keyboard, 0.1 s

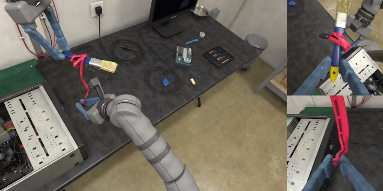R -143 636 378, -63 64 43, 57 0 82, 4. L -184 417 422, 33 94 -7, -22 0 -98, 18. Camera 879, 11 82 57, 99 -13 0

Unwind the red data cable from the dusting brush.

R> a2 r12 s17 x4 L> d2 f9 w10 x17
